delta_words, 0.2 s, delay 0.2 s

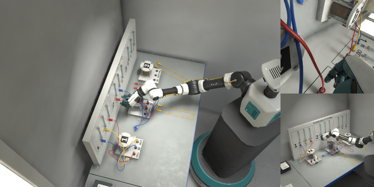R -142 1574 938, -88 36 32, -22 29 -93, 16, tips 15 25 124, 15 69 126, 7 44 74, -10 40 66, -22 39 59. Base. Camera 1762, -1 85 53, 100 1 0

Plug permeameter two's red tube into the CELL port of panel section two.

R down 1 away 2 close 12t501510498i501489498m500500498r500500498l501500499 B500500500
